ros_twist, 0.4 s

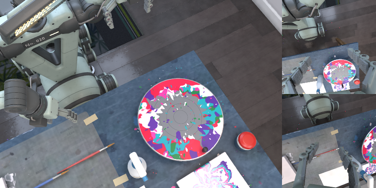R 465 -49 182, 0 16 -99, 46 88 14, 70. L 298 278 281, 0 0 -100, 0 100 0, 116. Camera 791 56 988, -33 17 -93, 47 88 0

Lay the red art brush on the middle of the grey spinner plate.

right_twist: {linear: {x: 0.081, y: -0.021, z: -0.052}, angular: {x: 0.22, y: 0.14, z: -0.63}}
right_gripper: {position: 0.036}
left_twist: {linear: {x: 0.000, y: 0.000, z: 0.000}, angular: {x: 0.00, y: 0.00, z: 0.00}}
left_gripper: {position: 0.116}
